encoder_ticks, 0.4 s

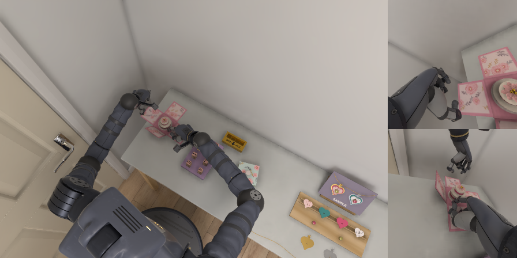R joints 60 10 -89 74 74 -38 7, 496 133 4, -21 17 -96, 54 84 3, 0, tips 33 78 95, 28 110 121, 5 40 64, -10 38 59, -22 37 54. L joints 19 24 -4 94 15 -81 21, 567 345 30, -8 -3 -100, -96 -28 9, 30, tips 16 -16 107, 16 -78 107, 6 -44 74, -10 -40 66, -21 -39 60. Torso joints 769. Base. Camera 127 -157 1328, 32 18 -93, 49 -87 0
2731,2164,1040,2886,2886,1617,2127,0,33,78,95,28,110,121,5,40,64,-10,38,59,-22,37,54,2260,2323,2000,3120,2215,1129,2286,30,16,-16,107,16,-78,107,6,-44,74,-10,-40,66,-21,-39,60,769,0,0,2048

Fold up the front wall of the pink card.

2732,2154,1033,2870,2893,1602,2122,0,33,79,95,27,100,124,5,40,64,-10,38,58,-22,37,55,2220,2312,2000,3101,2189,1182,2304,30,16,-16,106,16,-78,107,6,-44,75,-10,-40,66,-21,-39,60,769,0,0,2048
